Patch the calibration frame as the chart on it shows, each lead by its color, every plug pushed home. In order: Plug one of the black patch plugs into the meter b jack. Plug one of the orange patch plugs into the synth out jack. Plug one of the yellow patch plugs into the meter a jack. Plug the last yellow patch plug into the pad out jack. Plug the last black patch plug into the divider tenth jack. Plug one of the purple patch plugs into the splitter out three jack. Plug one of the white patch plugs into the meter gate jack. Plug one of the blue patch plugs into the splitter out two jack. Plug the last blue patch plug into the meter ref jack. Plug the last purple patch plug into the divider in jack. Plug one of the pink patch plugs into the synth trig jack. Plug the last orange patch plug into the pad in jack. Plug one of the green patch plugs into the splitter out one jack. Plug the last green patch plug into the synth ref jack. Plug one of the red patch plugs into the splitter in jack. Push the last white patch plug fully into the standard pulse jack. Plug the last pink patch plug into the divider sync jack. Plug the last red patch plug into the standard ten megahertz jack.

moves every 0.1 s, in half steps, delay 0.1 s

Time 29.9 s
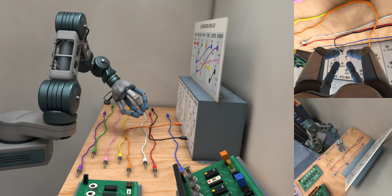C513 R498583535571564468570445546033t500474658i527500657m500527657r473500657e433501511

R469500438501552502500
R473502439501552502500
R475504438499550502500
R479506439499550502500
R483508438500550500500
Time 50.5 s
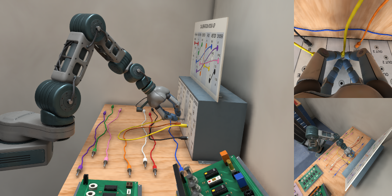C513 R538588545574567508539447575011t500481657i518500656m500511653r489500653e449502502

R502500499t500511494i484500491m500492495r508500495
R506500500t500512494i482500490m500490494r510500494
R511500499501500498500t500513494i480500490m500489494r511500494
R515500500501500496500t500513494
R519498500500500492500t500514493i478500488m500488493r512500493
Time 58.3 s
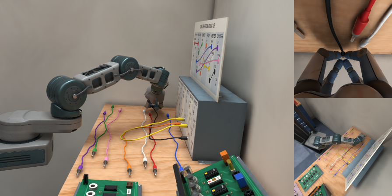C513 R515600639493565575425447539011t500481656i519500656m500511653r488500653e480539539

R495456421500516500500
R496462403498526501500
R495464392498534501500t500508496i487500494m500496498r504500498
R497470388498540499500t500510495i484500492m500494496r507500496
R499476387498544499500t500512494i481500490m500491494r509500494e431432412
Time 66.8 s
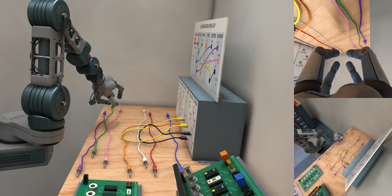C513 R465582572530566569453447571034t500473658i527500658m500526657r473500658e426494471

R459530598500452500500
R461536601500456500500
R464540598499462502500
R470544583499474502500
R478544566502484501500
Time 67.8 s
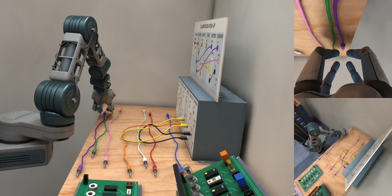C513 R451599606498565576428446545034t500473658i527500658m500526657r473500658e441504510

R501500498
hold
R501510502
R501528509
R500538513
R499532510498502499500e504520522
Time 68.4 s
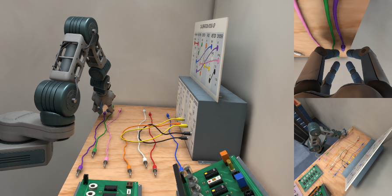C513 R451602607498565576428446545034t500473658i527500658m500526657r473500658e442505512

R500520506
hold
R500508500t500499500
hold
Rt500498501
Rt500503501i497500501m500495500r506500500
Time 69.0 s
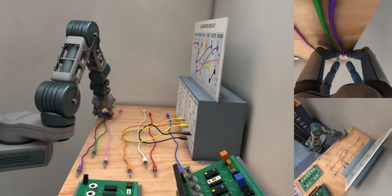C513 R451606609499566575429447546031t500476657i524500657m500526657r473500658e442508515

hold
Rt500504501i497500501r506500500
Rt500499500i502500500m500495500r505500499
Rt500502498i496500498m500496498r505500497
Rt500509495i486500493m500487493r514500492
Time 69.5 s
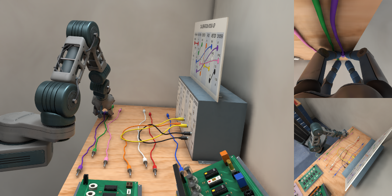C513 R451606609499566575429447546023t500479658i521500657m500521657r480500658e442508515

Rt500515492i477500488m500479487r522500487
Rt500514493i479500489m500483490r518500490
Rt500508497i488500494m500496498r504500498
Rt500505498i491500496m500500501r500500501
hold
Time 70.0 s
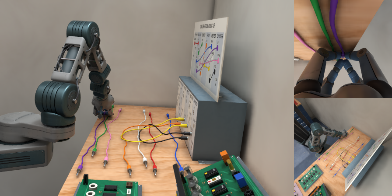C513 R451607609499566575429447546010t500481656i518500656m500511652r491500652e443508516

hold
R500496500t500507497i489500495m500497498r503500498
R500492500
R500482500
R500472500
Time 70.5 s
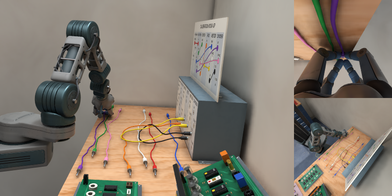C513 R451606609499566575429447546012t500481656i519500656m500512653r490500653e442507515

R506458495
R516448490500506500500
R535448481500520500500
R549456475500532500500
R556468473500542500500
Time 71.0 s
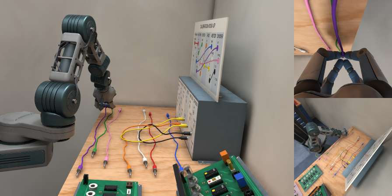C513 R455595606504566575432447550012t500481656i519500656m500512653r490500653e440502507

R560476474498546499500t500509496i486500493m500494497r505500497
R560480476498548499500t500511495i483500491m500491495r508500495
R561484477500550500500t500513494i480500489m500489494r511500494
R561488477500550500500t500514493i478500487m500487492r513500492
R561492477498550499500t500515492i475500485m500485490r515500490
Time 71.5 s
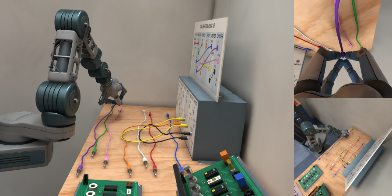C513 R471589600532567567457447573010t500482656i518500656m500511652r491500652e436499502

R563494479498550499500t500517491i474500484m500484489r515500489
R563496479501548498500r515500490
R565496478501548498500m500484490
R565500478500550500500
R569502479500550500500
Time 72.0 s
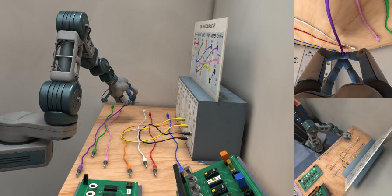C513 R488587593558567547492447585009t500482656i518500656m500510652r493500651e435501509

R573504479499548498500
R578506478499548498500t500514493i477500487m500487492r512500493e518530556
R580510477500548500500t500516492i476500486m500485491r514500491e525538556
R590518473500546500500t500514493i477500487m500487492r512500492
R596524475501542498500t500509496i485500493m500494497r505500498
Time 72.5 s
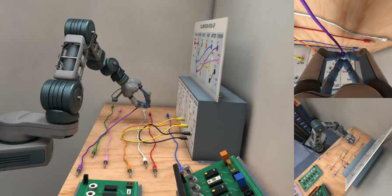C513 R508588586572567517530448580009t500482656i518500656m500511652r492500652e439507523

R590530479501528498500t500506497i489500495m500498499r501500500
R576532484501514498500t500509496i486500493m500495497r504500498
R558532488t500511495i482500491m500491495r508500495
R539528495t500513494i480500489m500488493r511500493
R520518498t500515493i477500487m500486492r513500492
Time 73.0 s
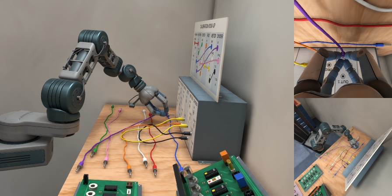C513 R530596581574567501546447571011t500482656i518500656m500512653r491500652e450516533

R507506498500500500500t500513493i479500488m500488493r511500493
Rt500508497i487500494m500496498r503500499
Rt500507497i488500495m500497499r502500499
hold
R504500501i487500494
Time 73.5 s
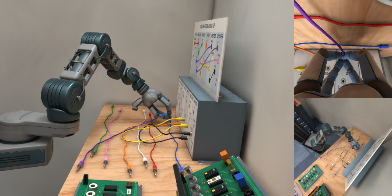C513 R533599581574567501546448571011t500482657i519500657m500512653r491500653e451518534

R508502502499500502500
R513502504
R516500503
R516500501
R516500501
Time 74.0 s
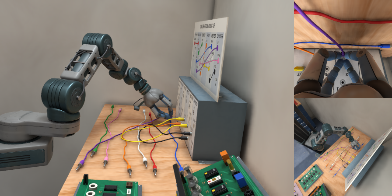C513 R535599581574568500547448572011t500481657i519500657m500512654r491500653e453518535

R513500500
hold
hold
hold
R502500501t500512494i481500490m500489494r509500495
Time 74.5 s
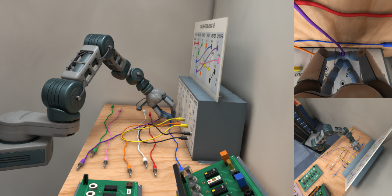C513 R537599581574568501547448572011t500481657i519500657m500512654r491500653e454519535

R506500500t500514493i479500488m500487492r511500493
R510500501501500498500r511500493
R515500500501500496500m500488493
R519500500500500492500t500515492i477500487m500486492r513500492
R521500500500500487500t500518490i473500483m500482488r517500489
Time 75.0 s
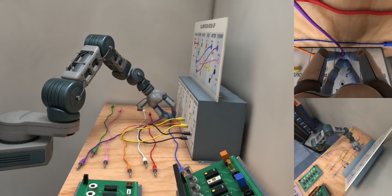C513 R539599581574567501546448572010t500482656i518500656m500511653r492500652e455520535

R521498500500500485500t500521488i469500479m500478485r521500485
R523498501500500485500t500523486i465500476m500474481r524500482
R527500500502500488500t500526483i463500472m500471477r527500478
R525500499501500490500t500527482i462500469m500468473r529500474
R519500500
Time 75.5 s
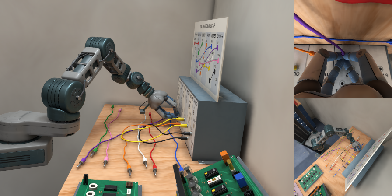C513 R542599581580559501541444572007t500484655i515500655m500510653r494500651e455522538

R516500501r529500475
hold
hold
R510500501t500524485i465500473m500471478r525500479
R506500500t500511493i481500488m500487491r509500493
R502500501t500496501i503500500m500508502r488500504
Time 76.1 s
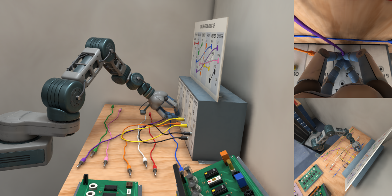C513 R543599581581558501540443572007t500484655i515500655m500510653r494500651e455523538

R498498499t500490502i511500502m500516504r480500506
R484494499t500489503i513500503m500514505
R468488496t500490503i512500503m500514505r486500504
R450480491t500496501i505500501m500509503r491500502
R435470486t500501500i501500500m500503501r497500501
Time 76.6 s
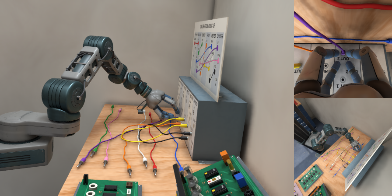C513 R538597581582557501539442572035t500472658i528500658m500526657r475500657e453521537

R421464478501504502500i498500500m500499500
R411458464501508504500r501500500
R410456445500516506500e451460454
R415456430500526506500
R425462416500536506500
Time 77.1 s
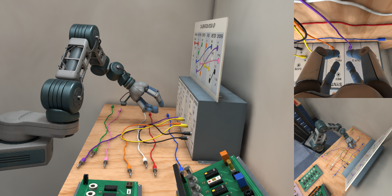C513 R517587571580559496546443568033t500474658i526500658m500526658r473500658e441511528

R435466411500544506500
R449472407500548506500
R460476404500550506500
R470482405500552506500
R476488407501552504500
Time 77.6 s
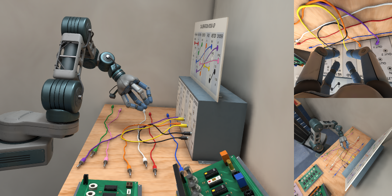C513 R503579547570564467571445544033t500474658i526500658m500526658r473500657e435504521

R483492407501552502500
R487494406501552502500e517488493
R493498406499550502500e521482498
R497502407499550502500e525484499
R500506404499550502500e528490496
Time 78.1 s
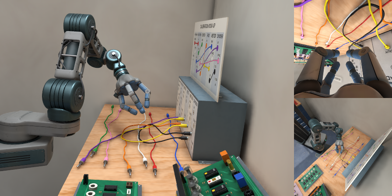C513 R499577522548565441584446508033t500474658i526500658m500526658r473500657e439502518

R505510401500550500500e534498492
R510518399500550500500
R513526395500548500500
R520538395500542500500
R524548403498536499500
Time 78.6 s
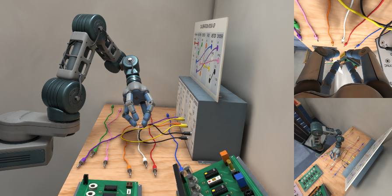C513 R500582495517566427580447471033t500474658i526500658m500526658r473500657e448501515

R523558424500522500500
R521562446500508500500
R516554467
R513544485
R507526496
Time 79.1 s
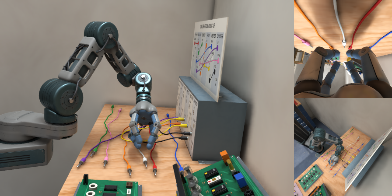C513 R505597479507565424575446461033t500474658i526500658m500526658r473500657e460507511

hold
R500500500
hold
hold
R500518494
R502538486502498501500
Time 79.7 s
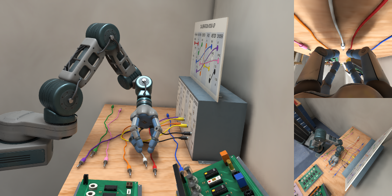C513 R506599479507565425575446461033t500474658i526500658m500526658r473500657e461509511

R502540486
R501530490
R499514496501498498500
R501506498
hold
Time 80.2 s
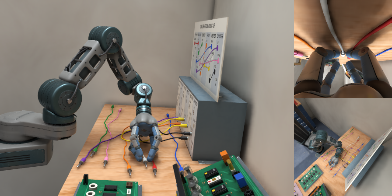C513 R506606476508566425575446462031t500475657i524500657m500526658r473500657e464511511

Rt500497501i503500501
hold
Rt500503501i497500501m500495500r505500500
hold
Rt500504501i496500501m500495500r505500500
Rt500499500i501500500m500495500r505500500
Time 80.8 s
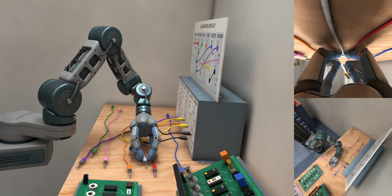C513 R506607476509566425575446462024t500479657i521500657m500522658r477500658e463511511

Rt500503499i495500498m500495498r505500498
Rt500510495i485500493m500486493r514500493
Rt500517492i475500487m500478487r522500487
Rt500515492i477500487m500482489r518500489
Rt500509496i486500493m500496498r504500498
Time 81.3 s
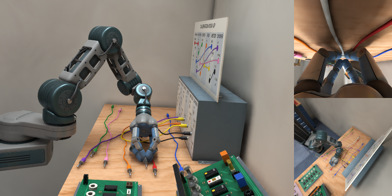C513 R506607476509566425575446462008t500482656i518500657m500509652r490500652e464511511

Rt500506497i489500495m500499500r501500500
Rr501500500
hold
hold
R500496500
R500490500t500507497i487500494m500496498r503500498
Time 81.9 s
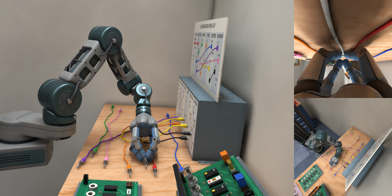C513 R506607476509566425575446462010t500482656i519500657m500511653r489500653e464511511

R500482500
R498474499
R481466507500498500500
R466460515500494500500
R469456526500482500500
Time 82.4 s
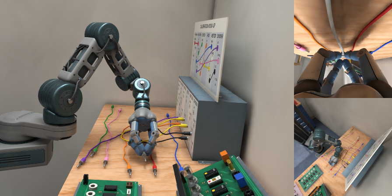C513 R504600477510566426576447463009t500482656i519500657m500510653r489500653e460508509

R483458535502468501500t500508496i485500492m500495497r505500497
R497464539501458502500t500510495i482500491m500492495r508500496
R503468539499454502500t500507497i487500494m500497498r503500499
R510470536500452500500
R512472535500452500500t500508497i486500493m500496498r504500498
